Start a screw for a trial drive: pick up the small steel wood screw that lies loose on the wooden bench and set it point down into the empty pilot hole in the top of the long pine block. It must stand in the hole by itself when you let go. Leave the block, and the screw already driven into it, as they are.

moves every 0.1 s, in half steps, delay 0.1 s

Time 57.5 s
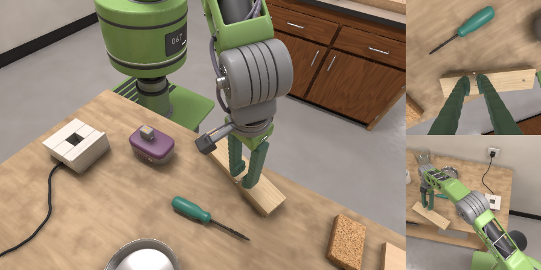C550 R534627329516598513437500578018e491506401

R477524485501498502500
R490532494
R499530498
R503524501
R503514501
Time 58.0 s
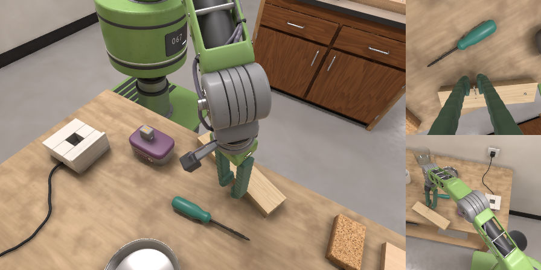C550 R529633326516598514436499577018e488512398

R503510501
hold
hold
hold
R501500502
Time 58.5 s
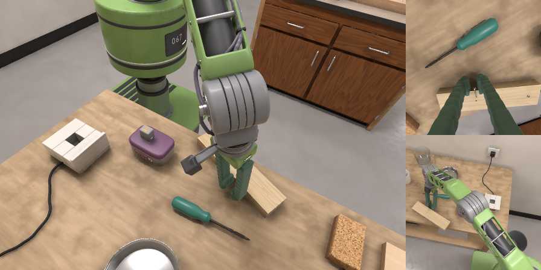C550 R529635326516598513436500577018e489513398

R502500504
hold
hold
R500500500500498500482
hold
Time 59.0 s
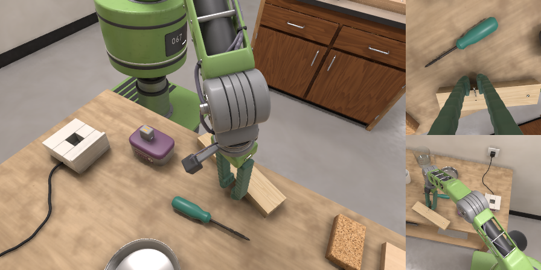C550 R529635326515598513436500577018e489513398

hold
hold
hold
hold
hold
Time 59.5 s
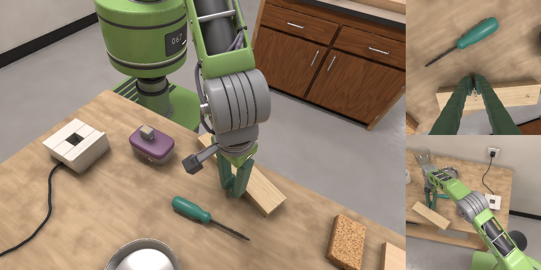C550 R529635326515598513435500576007e489513398

hold
hold
hold
R500494500
R499486498
R500478500494500505500
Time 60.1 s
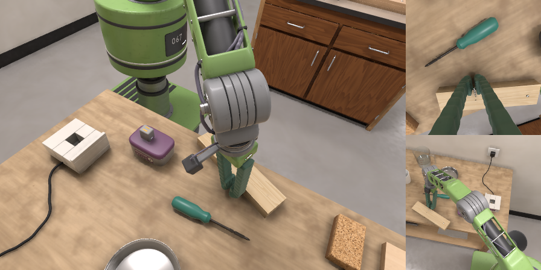C550 R529635326515598513435500576006e489512398

R501474502487500513500
R504470503477500527500
R504468504469500537500
R507470505463498543500
R508472507460498546500
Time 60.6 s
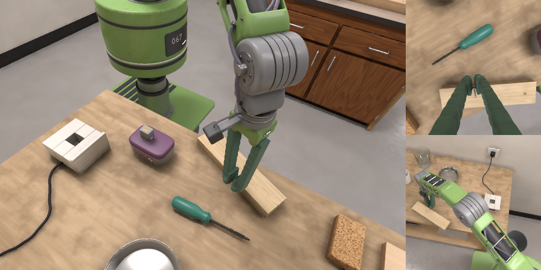C550 R530628327498600497435501576006e496499406

R512476507459500547500
R515480508459500547500
R514482511459498547500
R514484511457498548500
R517488512457498548500
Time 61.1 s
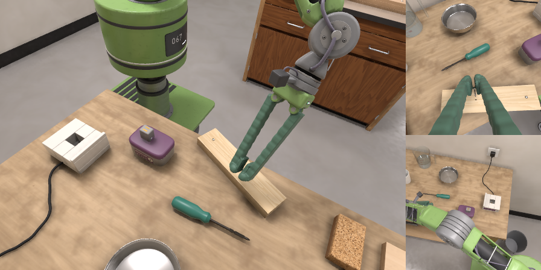C550 R533621329458583462434501575006e517496421

R520492513456498546500
R520496513457498544500
R518500514460500542500
R514506511468500536500
R512508510476498528500
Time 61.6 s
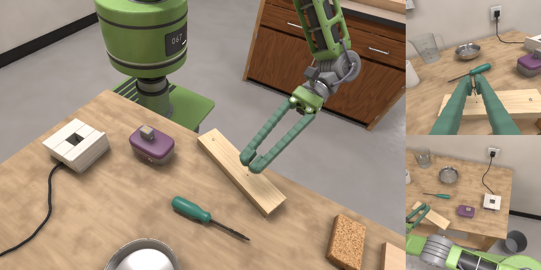C550 R538619333433540438433501574006e537522429

R506506508482498518500
R503506505489498510500
R501504502496498504500
hold
R500500500
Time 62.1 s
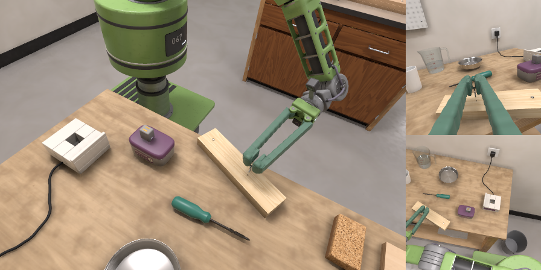C550 R540621334429521433432501573006e542538431

hold
hold
R500504500
R499508498
R499510498
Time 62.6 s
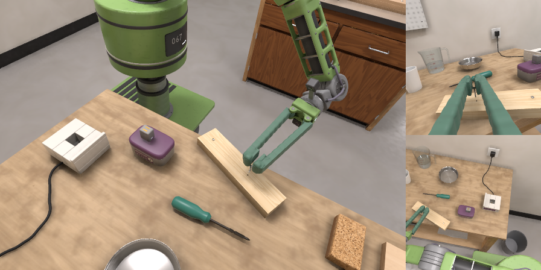C550 R540621334429521433432501573006e542538431

R498510501
R500508500
hold
R500504500
hold
